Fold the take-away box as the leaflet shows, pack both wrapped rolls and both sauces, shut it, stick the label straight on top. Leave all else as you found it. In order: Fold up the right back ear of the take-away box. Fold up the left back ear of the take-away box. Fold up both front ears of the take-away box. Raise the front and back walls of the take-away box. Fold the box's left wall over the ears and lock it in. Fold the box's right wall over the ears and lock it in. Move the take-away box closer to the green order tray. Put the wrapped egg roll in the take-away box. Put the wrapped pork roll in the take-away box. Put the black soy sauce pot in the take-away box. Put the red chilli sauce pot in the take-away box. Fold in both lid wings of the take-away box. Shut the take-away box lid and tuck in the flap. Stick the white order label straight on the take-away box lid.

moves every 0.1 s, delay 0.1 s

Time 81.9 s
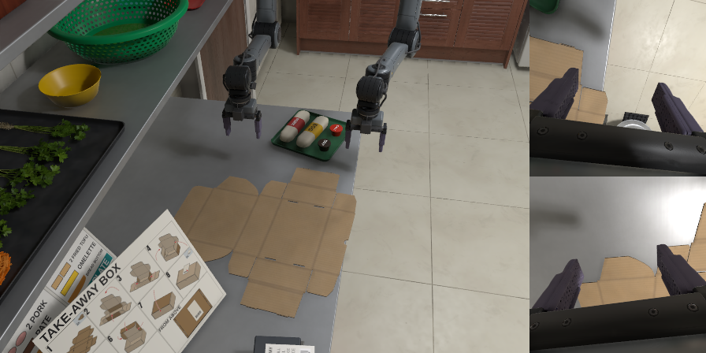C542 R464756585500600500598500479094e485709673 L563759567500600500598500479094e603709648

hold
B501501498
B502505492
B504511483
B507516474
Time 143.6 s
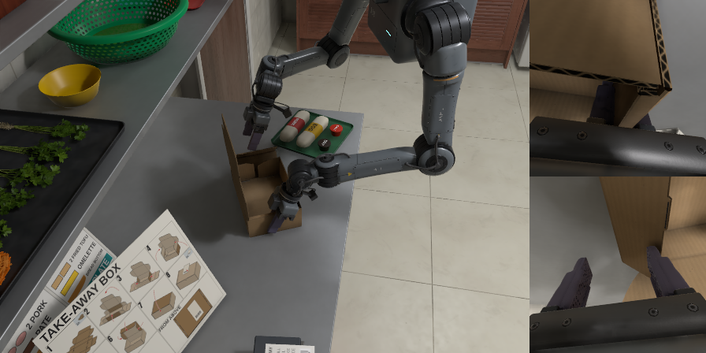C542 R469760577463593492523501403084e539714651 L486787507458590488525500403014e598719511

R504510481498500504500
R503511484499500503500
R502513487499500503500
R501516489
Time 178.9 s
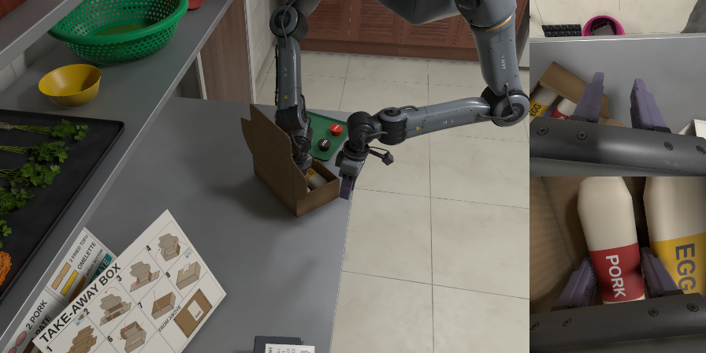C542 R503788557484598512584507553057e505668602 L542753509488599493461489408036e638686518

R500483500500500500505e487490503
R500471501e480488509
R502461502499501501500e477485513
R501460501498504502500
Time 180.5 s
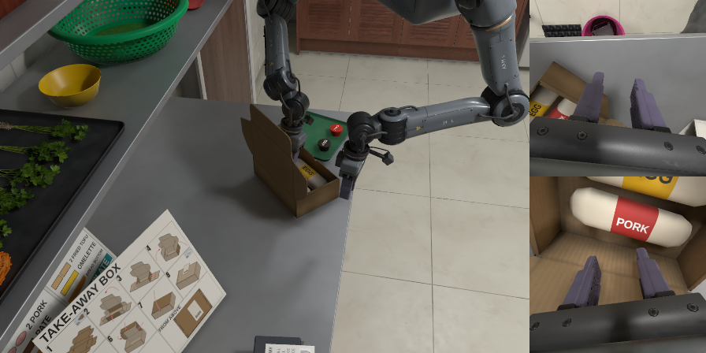C542 R496766555479597488577509437046e495667634 L542753509488599493461489408036e638686518

R493500498490526500500e505505514
R494500498492519500497
R497500499495512500500
R499500500498506500497
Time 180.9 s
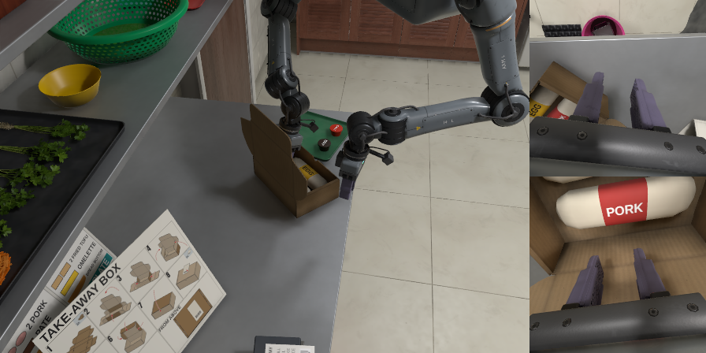C542 R494766555474595484554500416040e498670639 L542753509488599493461489408036e638686518

hold
hold
R500511496500499500500
R500524491
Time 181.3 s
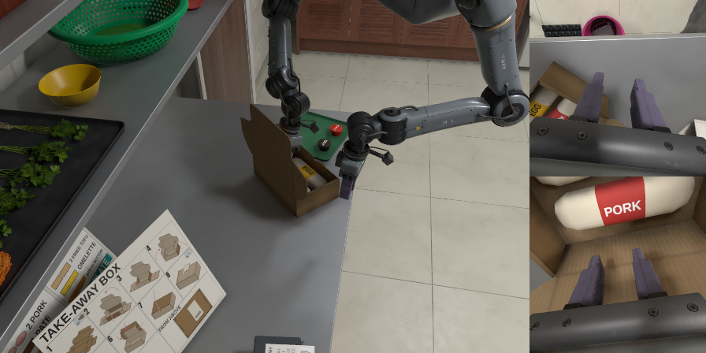C542 R493768554474595484553500415037e498670638 L542753509488599493461489408036e638686518

R501535488500499500500
R501540490e511508474
R501534494
R500523498499499500500
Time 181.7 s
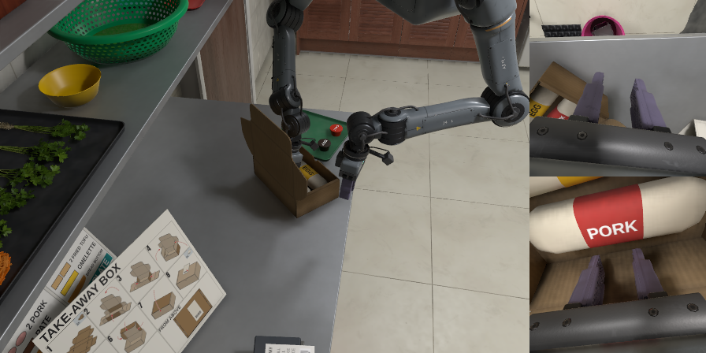C542 R493783550474595484554500416037e503674627 L542753509488599493462489408036e638686518

R504512503
R507504505
R508501505
R507499506
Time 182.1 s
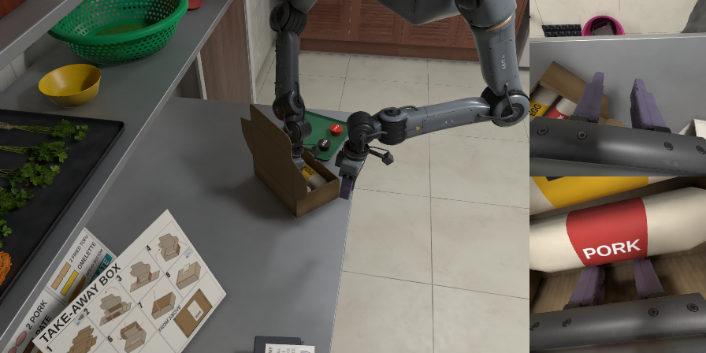C542 R496786551475595483554499416037e504675628 L542753509488599493461489408036e638686518

R504491504
R499480501
R496468502e487490515
R496461506e485488519
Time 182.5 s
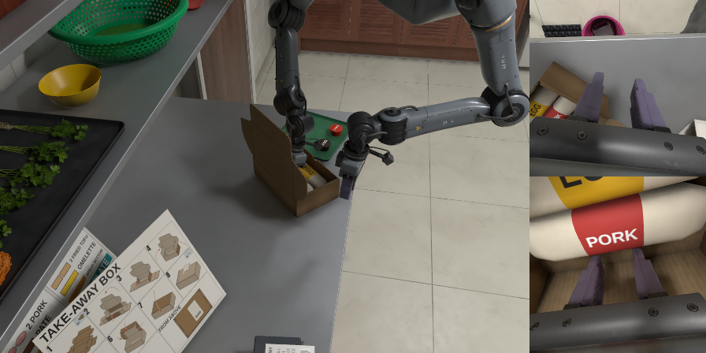C542 R496778553475595483554499416037e501673633 L542753509488599493461489408036e638686518

R497465508
R499475506
R499487503
hold
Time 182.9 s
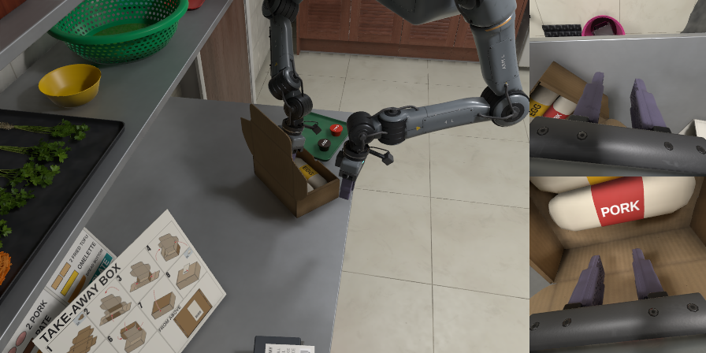C542 R496766555475595483554499416037e498670640 L542753509488599493461489408036e638686518

hold
hold
R504499504500501500500
R508497510500503500527
R514497520500506500500
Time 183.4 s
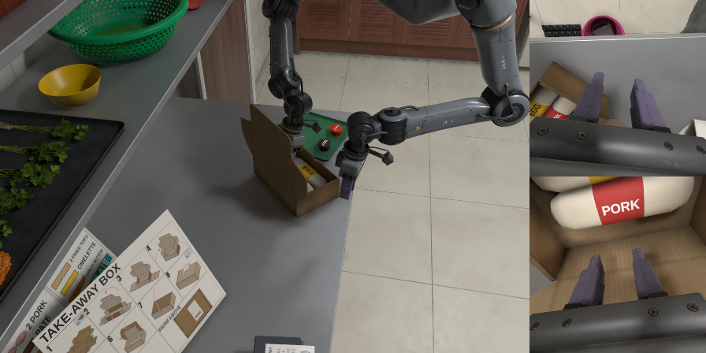C542 R497766557474595483553499415037e499670642 L542753509488599493461489408036e638686518

R519497528500508500500
R523498534500510500500e506501525
R525499536500511500500e506500525
R526499537500511500500e507499526
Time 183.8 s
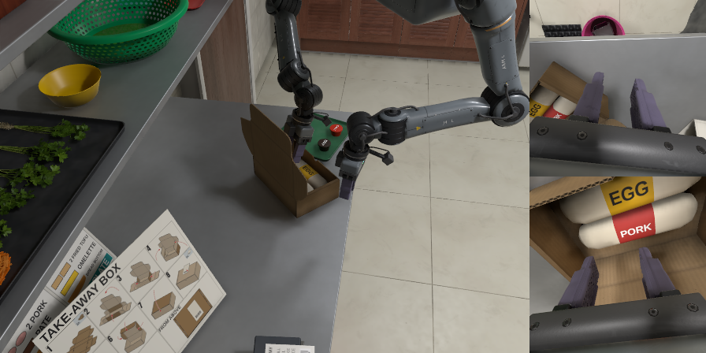C542 R506765569472595487542499409065e502671653 L542753509488599493461489408036e638686518

R526500538501511500500e507498525
R526500537501511500500
R526501537500511500500
R525504537500511500500
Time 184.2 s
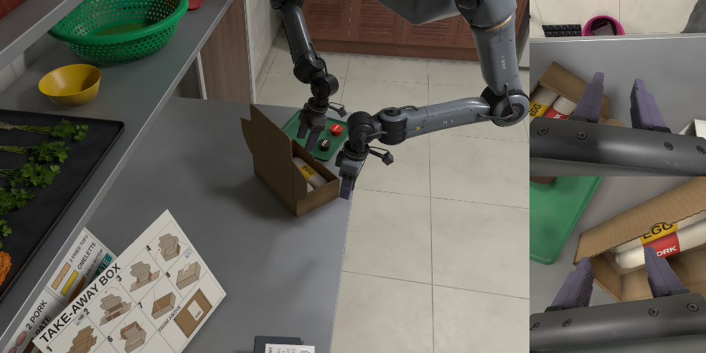C542 R518764585471595492526500403064e505669663 L542753509488599493461489408036e638686518

R524508535500510500500
R523513532500509500500e493495498
R520515530500509500500
R515513522500507500500
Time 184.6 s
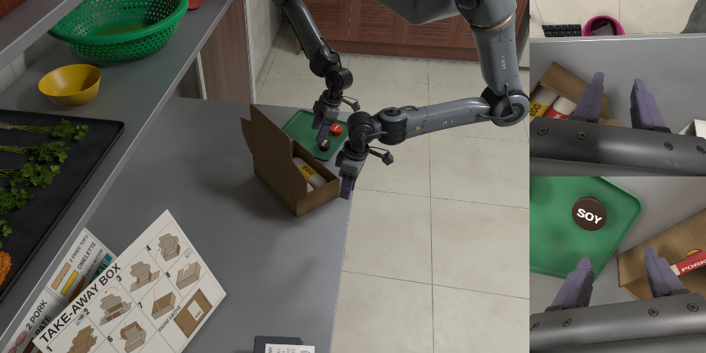C542 R529769600470595497510500401064e503667664 L542753509488599493461489408036e638686518

R511509514500504500500
R505504506
R501501502
hold
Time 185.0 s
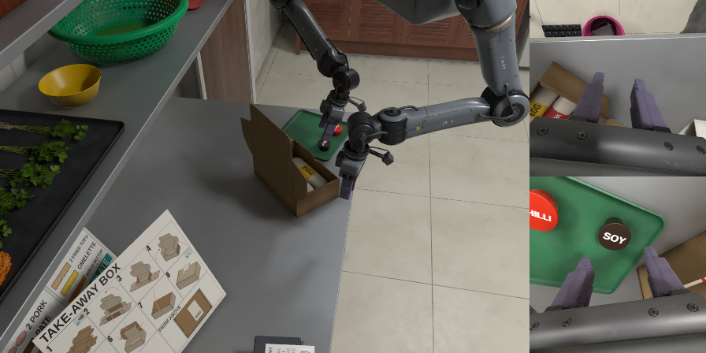C542 R533772605470595498505500400064e502667663 L542753509488599493461489408036e638686518

hold
R500505500500502500503
R501511500500505500500
R503517500500506500500
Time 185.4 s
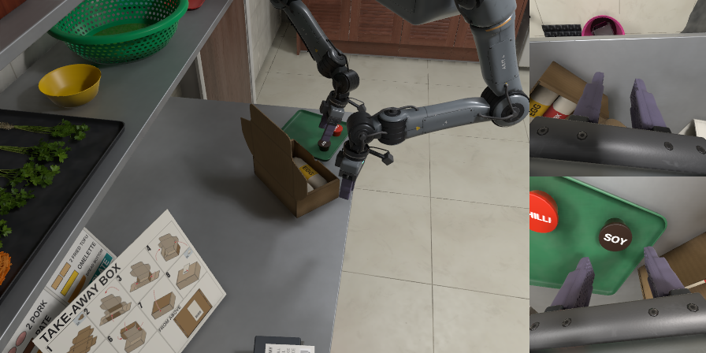C542 R533774605469595499501500400064e504669663 L542753509488599493461489408036e638686518

R503522500500505500500
R501524500500503500500
R500523500
R500517499e504506491
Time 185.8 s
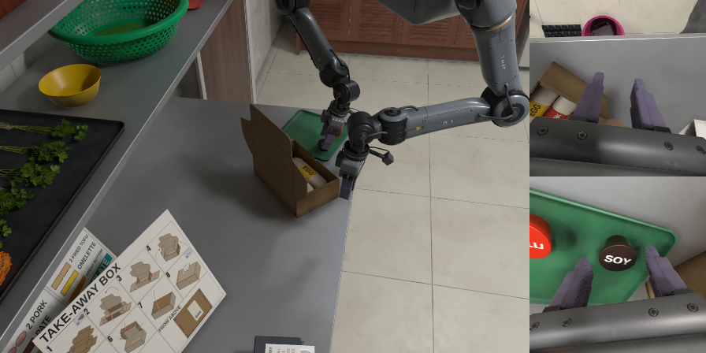C542 R534785605469595501496500400067e509674660 L542753509488599493461489408036e638686518

R500511500e501503493
hold
R500501501
R501500501500500500497
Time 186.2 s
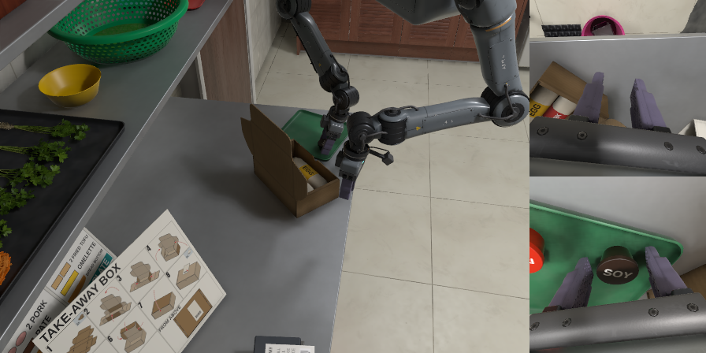C542 R534787605469595501496500400067e509675658 L542753509488599493461489408036e638686518

hold
hold
hold
hold
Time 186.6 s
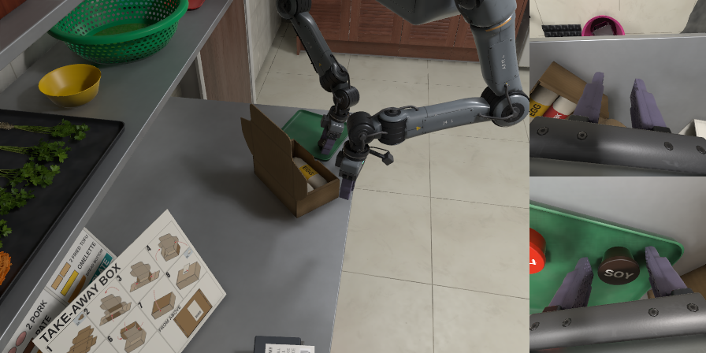C542 R534787605469595501496500400064e509675658 L542753509488599493461489408036e638686518

R500500500500500500497
hold
R500500500500500500497
hold
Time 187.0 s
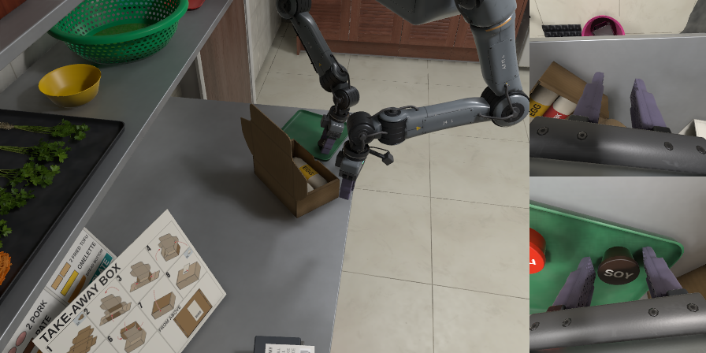C542 R534787605469595501496500400058e509675658 L542753509488599493461489408036e638686518

R500500500500500500497
hold
R500500500500500500497
hold
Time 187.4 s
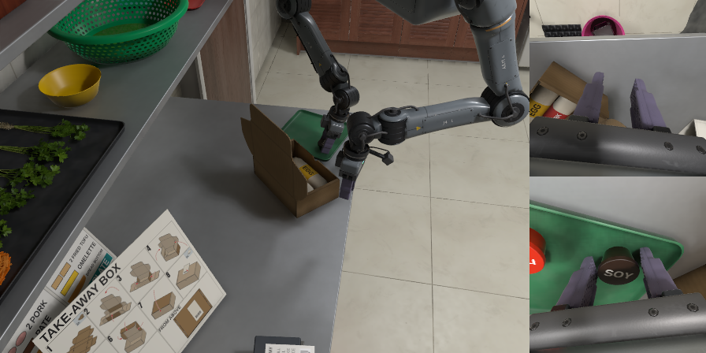C542 R534787605469595501496500400052e509675658 L542753509488599493461489408036e638686518

R500500500500500500497
hold
R500500500500500500497
hold
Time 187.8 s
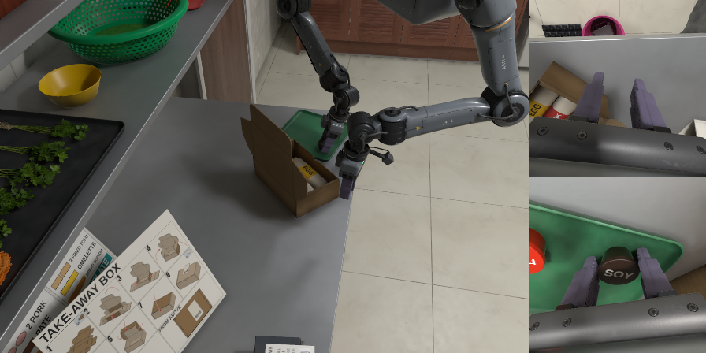C542 R534787605469595501496500400047e509675658 L542753509488599493461489408036e638686518

R500500500500500500497
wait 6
R500495500
R500488500
R498477499
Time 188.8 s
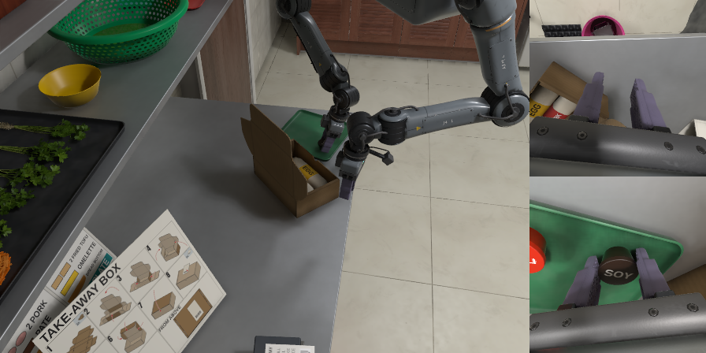C542 R534786605469595501496500400046e509674659 L542753509488599493461489408036e638686518

R497467496500499500500
R493463489500497500500
R488464481500494500500
R483472471500491500500e500497506
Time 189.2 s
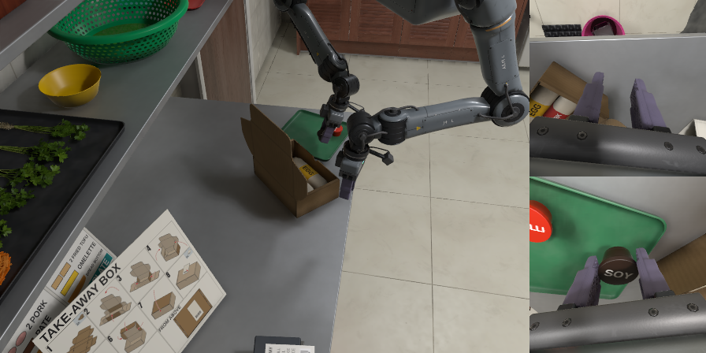C542 R532771602470595500500500400046e506669666 L542753509488599493461489408036e638686518

R479481464500489500500
R476489459500487500500
R475495458500486500500
R474499456500486501500e500510476
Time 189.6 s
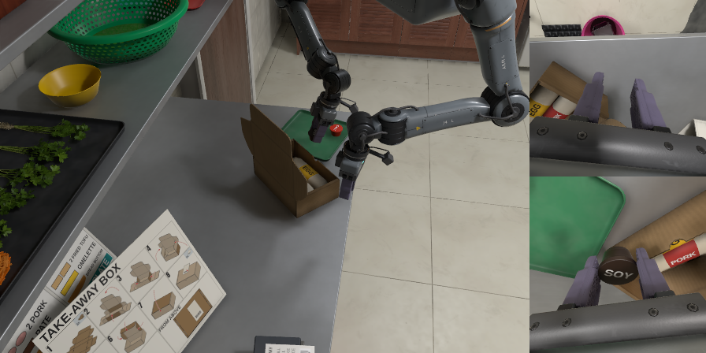C542 R522764586470595494518500402046e509672663 L542753509488599493461489408036e638686518

R473500455500487500500e495507470
R473500455500487500500e494505469
R474500457500486500500e492502468
R476501459500487500500
